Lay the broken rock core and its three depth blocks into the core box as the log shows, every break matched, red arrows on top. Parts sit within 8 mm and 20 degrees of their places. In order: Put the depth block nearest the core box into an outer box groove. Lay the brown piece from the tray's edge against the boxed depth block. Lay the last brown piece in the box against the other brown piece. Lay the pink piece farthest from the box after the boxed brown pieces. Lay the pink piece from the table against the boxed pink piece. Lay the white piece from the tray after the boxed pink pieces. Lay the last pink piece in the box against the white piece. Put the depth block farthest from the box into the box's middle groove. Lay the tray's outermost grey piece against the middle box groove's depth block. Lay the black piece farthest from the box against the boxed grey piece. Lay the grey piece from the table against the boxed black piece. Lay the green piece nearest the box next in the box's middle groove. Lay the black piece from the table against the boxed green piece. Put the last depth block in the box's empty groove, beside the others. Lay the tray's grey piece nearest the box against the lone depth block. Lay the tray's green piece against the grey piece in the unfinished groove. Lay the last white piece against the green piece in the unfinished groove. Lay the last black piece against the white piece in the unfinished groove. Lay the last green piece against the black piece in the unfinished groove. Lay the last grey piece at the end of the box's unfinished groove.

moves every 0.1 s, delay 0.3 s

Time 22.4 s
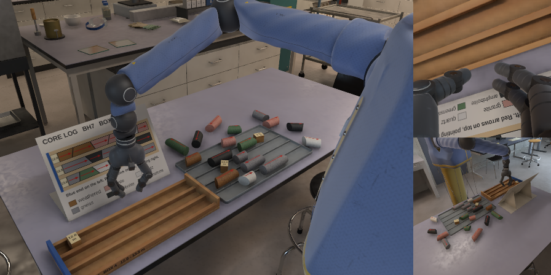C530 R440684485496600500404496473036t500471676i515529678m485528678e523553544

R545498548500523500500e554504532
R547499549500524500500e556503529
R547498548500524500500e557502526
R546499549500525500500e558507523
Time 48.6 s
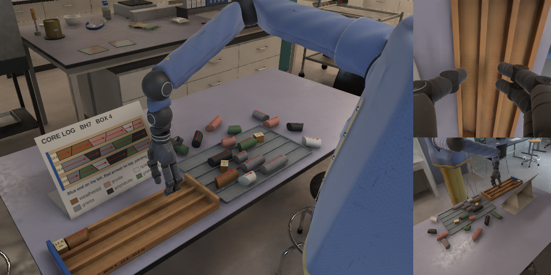C530 R468684490498600500564501424048t500464676i515534678m485534678e537551555

R555498536
R554500536
R553501535e562502518
R547504531
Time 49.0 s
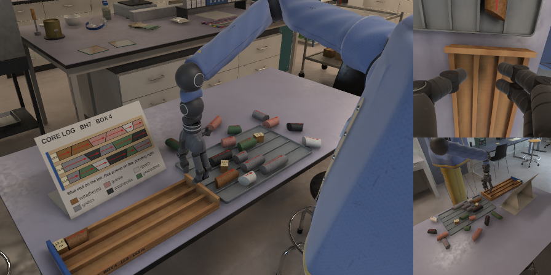C530 R491684506498600500564501424048t500464676i515534678m485534678e562550569

R539508525
R528512517
R516514510
R507511504
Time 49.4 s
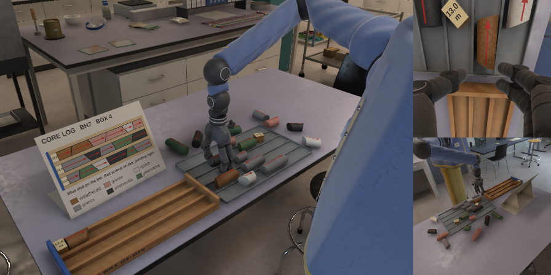C530 R512685520498600499565501424048t500464676i515534678m485534678e589551577

R502504500501500499500
hold
hold
hold
